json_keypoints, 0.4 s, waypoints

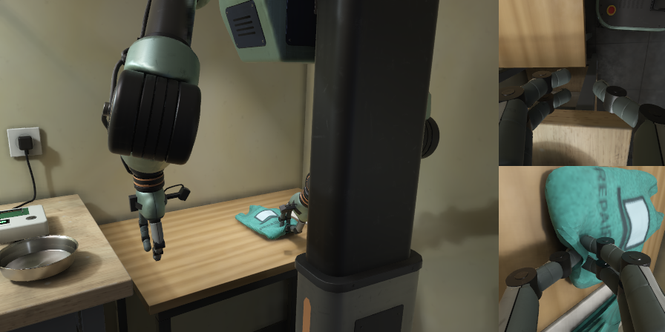R 418 -188 35, 65 6 -76, 76 7 65, 0, tips 0 -8 145, 12 5 148, -12 4 147. L 208 277 142, 14 -5 -99, -99 1 -14, 22, tips 0 20 145, 12 -19 147, -12 -19 146. Base. Camera -580 445 520, 87 -43 -24, -44 -90 1
{"right": {"points": [340.4, -195.2, 126.1, 410.6, -189.0, 28.5, 425.7, -187.6, 41.6], "thumb": [0.0, -8.2, 144.7], "index": [11.5, 5.4, 147.6], "middle": [-11.5, 4.3, 146.6]}, "left": {"points": [191.9, 283.4, 260.6, 187.5, 276.9, 139.0, 229.5, 276.7, 144.9], "thumb": [0.0, 20.4, 145.3], "index": [11.5, -19.3, 146.5], "middle": [-11.5, -18.8, 146.4]}, "base": [0.0, 0.0, 0.000]}

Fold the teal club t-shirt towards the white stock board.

{"right": {"points": [304.4, -198.0, 117.8, 374.8, -191.7, 20.3, 389.9, -190.3, 33.3], "thumb": [0.0, 19.1, 127.3], "index": [11.5, -19.7, 133.7], "middle": [-11.5, -17.1, 134.2]}, "left": {"points": [192.6, 282.7, 260.7, 188.0, 276.3, 139.0, 230.3, 275.8, 145.0], "thumb": [0.0, 20.8, 145.5], "index": [11.5, -19.9, 146.7], "middle": [-11.5, -18.4, 146.7]}, "base": [0.7, -0.5, -0.001]}
